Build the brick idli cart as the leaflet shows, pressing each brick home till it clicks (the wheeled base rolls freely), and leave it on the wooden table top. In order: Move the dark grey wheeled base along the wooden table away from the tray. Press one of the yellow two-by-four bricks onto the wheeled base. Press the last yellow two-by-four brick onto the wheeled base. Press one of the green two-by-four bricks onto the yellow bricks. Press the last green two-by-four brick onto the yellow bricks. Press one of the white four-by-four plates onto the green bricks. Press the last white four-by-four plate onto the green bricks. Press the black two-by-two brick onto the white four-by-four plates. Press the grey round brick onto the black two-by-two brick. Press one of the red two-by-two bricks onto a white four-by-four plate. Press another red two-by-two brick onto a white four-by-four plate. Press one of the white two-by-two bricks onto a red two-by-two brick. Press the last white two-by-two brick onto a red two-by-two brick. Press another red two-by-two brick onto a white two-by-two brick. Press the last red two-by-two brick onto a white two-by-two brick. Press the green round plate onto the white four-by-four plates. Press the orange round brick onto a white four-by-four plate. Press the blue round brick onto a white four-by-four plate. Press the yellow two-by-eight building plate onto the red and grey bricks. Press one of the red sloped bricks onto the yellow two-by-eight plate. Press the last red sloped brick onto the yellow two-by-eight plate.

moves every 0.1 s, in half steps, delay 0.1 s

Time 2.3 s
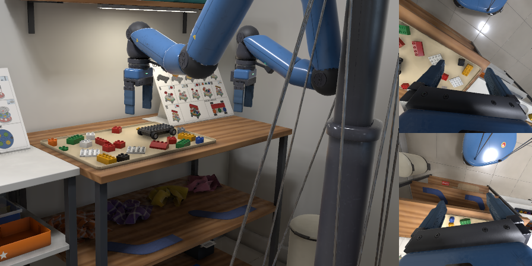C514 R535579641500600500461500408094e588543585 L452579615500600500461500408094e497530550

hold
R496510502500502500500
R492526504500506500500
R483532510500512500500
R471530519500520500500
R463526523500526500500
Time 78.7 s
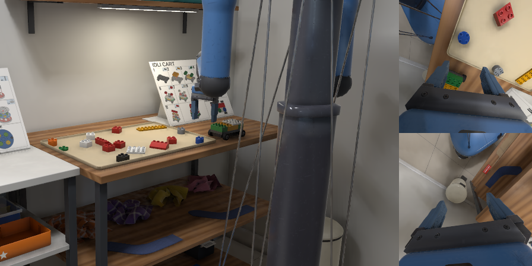C514 R610598724500600500400500498094e611554645 L502604701501600501412501547074e510555622

L407520421499474503500
L405524421498474501500
L405524421498474501500
L405524421499474503500
L405522421499474503500
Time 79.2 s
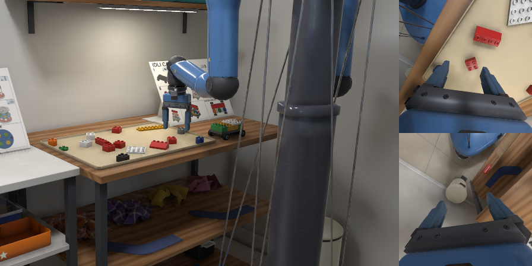C514 R610598724500600500400500499094e611554645 L476609679501600500403501524074e516554610

L407520422499474503500
L414514428499476503500
L423510436499478503500
L437508449498482501500
L453506463498488501500
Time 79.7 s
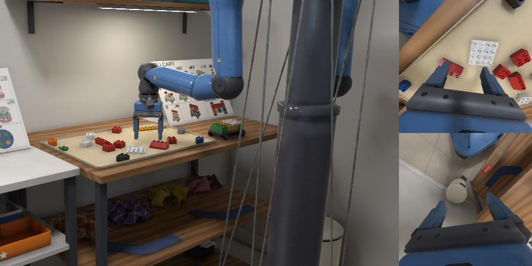C514 R610598724500600500400500499094e611554645 L453613659500600501400500500074e519554614

L469502476498494501500
L482500488501496502500
L491500495
hold
L500500500498500501500
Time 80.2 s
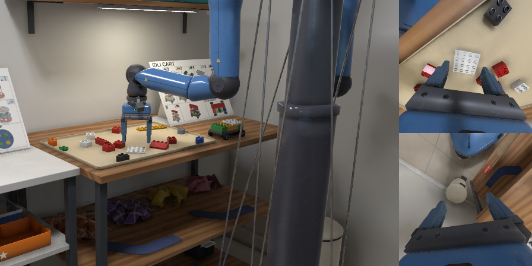C514 R610598724500600500400500498094e611554645 L445614653500600501400500493074e517555617

hold
hold
hold
L500510500
L500522500
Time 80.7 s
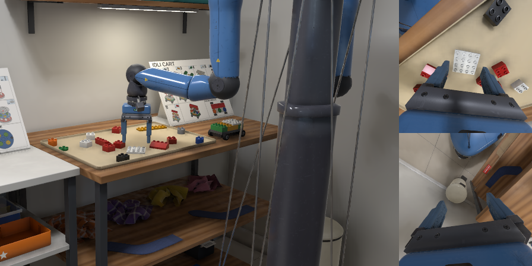C514 R610598724500600500400500498094e611554645 L445614653500600500400500493074e517555617

L500526500
L500526500
L500518500
L500510500500500500460
L500504500500500500460
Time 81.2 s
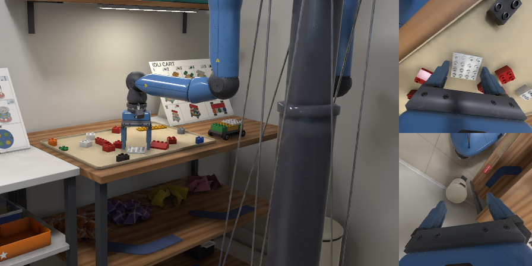C514 R610598724500600500400500499094e611554645 L445621653500600500400500493074e517555617

L500500500500500500460
hold
hold
L499500498500500500460
L499498498500500500490
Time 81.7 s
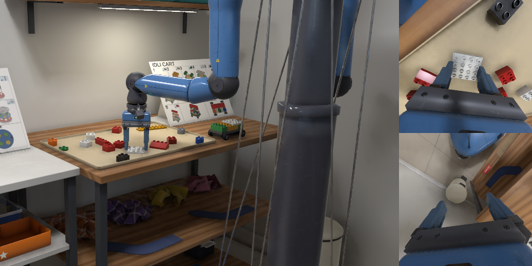C514 R610598724500600500400500499094e611554645 L445621653500600500400500493057e517555617

L502490499500500500490
L502478499500500500490
L500468500
L503462501
L513462510500504500500
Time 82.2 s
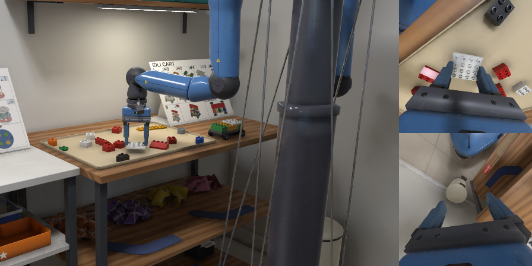C514 R610598724500600500400500499094e611554645 L445615653500600500400500493057e517555617

L526466522500510500500
L542472537500514500500
L560480549499518498500
L575488561501524497500
L588492571502530499500
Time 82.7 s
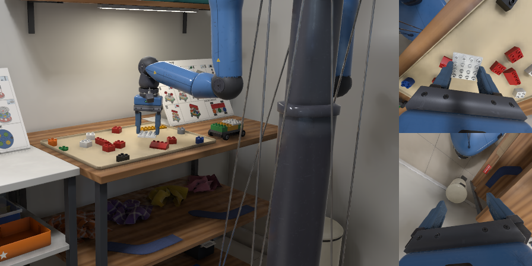C514 R610598724500600500400500499094e611554645 L457608662500600499400500506057e519554614

L595492579502532499500
L599492582501532497500
L599492584501532497500
L600492585502532499500
L600492585502532499500
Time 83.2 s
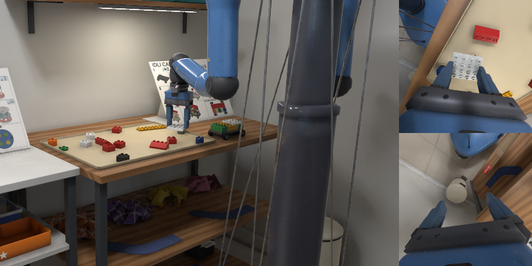C514 R610598724500600500400500498094e611554645 L483606684499600500406500535057e515554610

L601494583501534497500
L601496583501534497500
L599498582499532498500
L587500575499528498500
L574502563501524497500
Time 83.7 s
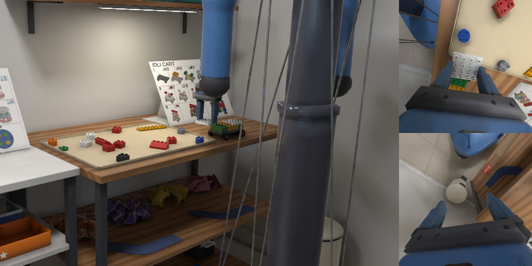C514 R610598724500600500400500499094e611554645 L510605706499600500421500562057e510555624

L557504546502518499500
L541504533502512499500
L523504521502508499500
L511502511
hold
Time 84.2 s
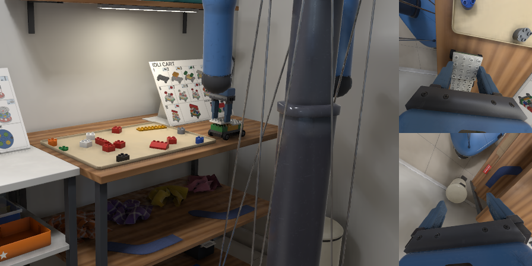C514 R610598724500600500400500498094e611554645 L522606715500600500430499572057e512554636

hold
L500500500
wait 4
L502504506
L506508509
L505508507
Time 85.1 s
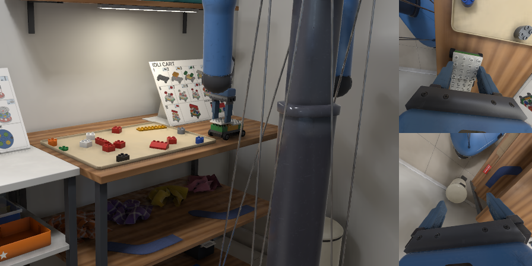C514 R610598724500600500400500499094e611554645 L522607716500600501430499571057e512554637

L504506505
L503506501
L502506499
hold
L501504497
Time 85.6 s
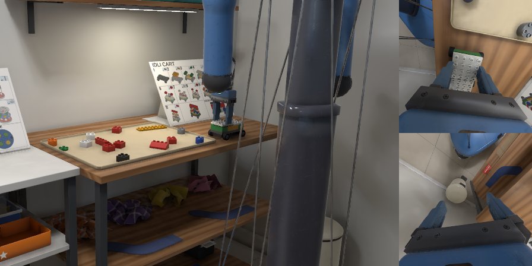C514 R610598724500600500400500498094e611554645 L523608717500600501430500571057e512553638

L503504497
L502504495
L501506497
L500510500
L499518498497500499500
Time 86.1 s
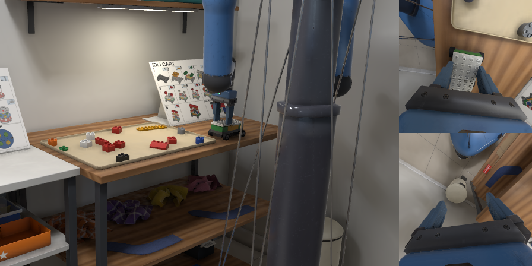C514 R610598724500600500400500499094e611554645 L523608717500600501430499571057e512553638

L497528499
L497540497496500501500
L496548495
L494548496
L493544494
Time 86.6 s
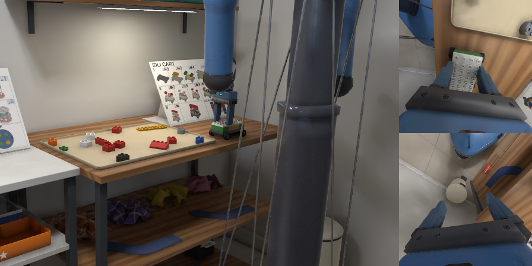C514 R611598723500600500400500499094e611554645 L524609718500600500430500571057e513553639

hold
hold
L493544492
L493540492
L493522492498500501500
L493504494500500500510
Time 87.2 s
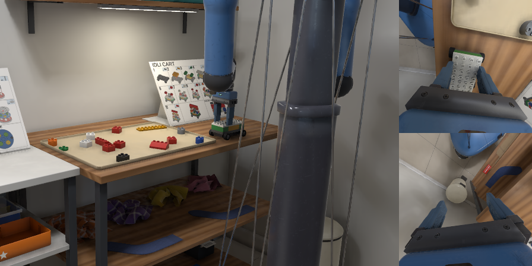C514 R610598723500600500400500499094e611554645 L524609718500600500430500571057e513553639

L497500497500500500509
hold
L499500498
hold
hold
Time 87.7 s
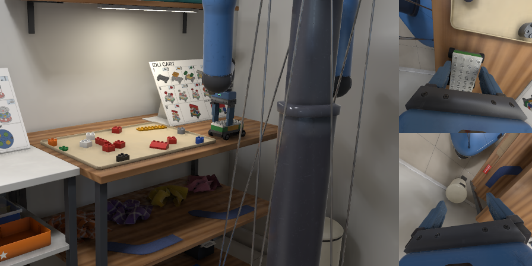C514 R610598724500600500400500498094e611554645 L523609717500600500430500571066e512554638

L498498501
L496492500
L490484495500496500500
L473480487500486500500
L454480477500478500500
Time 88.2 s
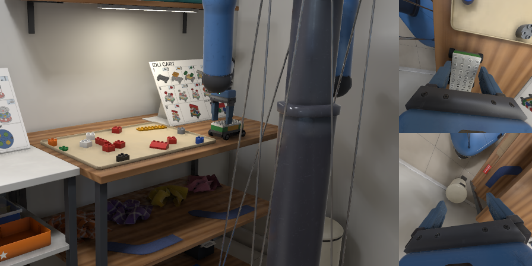C514 R610598724500600500400500498094e611554645 L522607717500600500429500571066e512553637

L436482467500470500500
L421486458498462501482
L407492448498454501500
L399498441500448500500
L398504432500446500500
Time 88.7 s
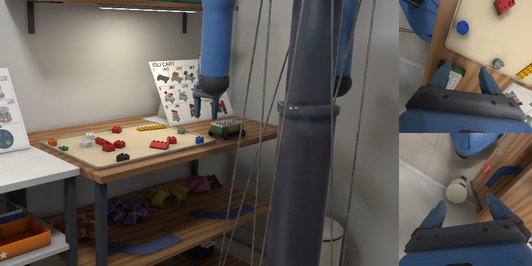C514 R610598724500600500400500499094e611554645 L503603707500600500411500545066e509555628

L401506427499446503500
L405510421499446503500
L408512418501446502500
L413516414498446501500
L416518411498448501500
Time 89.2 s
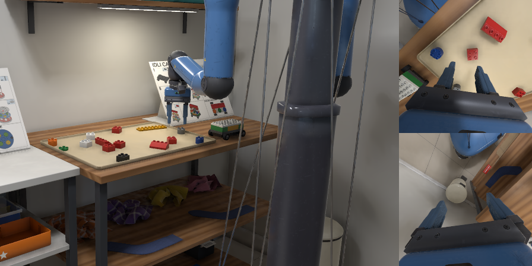C514 R610598724500600500400500499094e611554645 L476605687501600501400501495048e513555616

L420522407499448503500
L425522401499446503500
L429522397498446501500
L435520394498446501500
L442518396499448503500
